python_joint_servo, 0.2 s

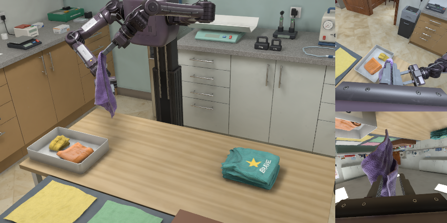R joints 56 38 -95 99 23 -15 60, 587 48 228, 73 68 -12, -68 73 0, 40. L joints 111 48 -94 87 -50 28 -96, 628 99 459, 35 -68 -64, -89 -45 0, 3. Torso joints 822. Base. Camera 1874 1092 985, -77 -43 -47, -46 89 -5
right.servo_j([0.978, 0.666, -1.654, 1.734, 0.407, -0.258, 1.053])
right.gripper.move(0.040)
left.servo_j([1.937, 0.834, -1.646, 1.526, -0.881, 0.487, -1.677])
left.gripper.move(0.003)
torso.move(0.822)
base.move(0.000, 0.000, 0.000)

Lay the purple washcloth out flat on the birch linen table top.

right.servo_j([0.985, 0.628, -1.642, 1.691, 0.381, -0.261, 1.068])
left.servo_j([1.937, 0.834, -1.646, 1.525, -0.880, 0.489, -1.679])
